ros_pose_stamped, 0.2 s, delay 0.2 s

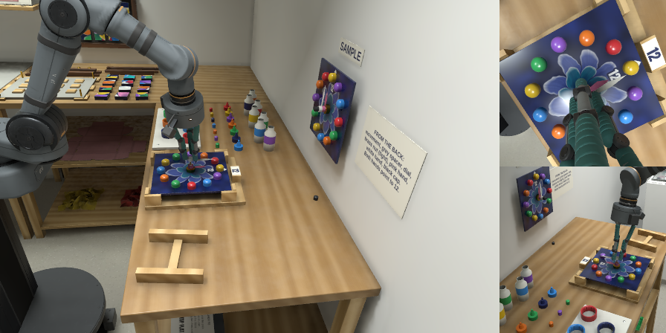R 558 -1 86, 7 26 -96, 96 25 14, 18. Camera 551 -884 591, 18 83 -52, 98 -17 6
pose: {position: {x: 0.5577, y: -0.0014, z: 0.0860}, orientation: {x: -0.601, y: -0.788, z: -0.125, w: 0.049}}
gripper: {position: 0.0179}

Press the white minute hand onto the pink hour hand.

pose: {position: {x: 0.5604, y: 0.0005, z: 0.0840}, orientation: {x: -0.601, y: -0.788, z: -0.125, w: 0.050}}
gripper: {position: 0.0094}
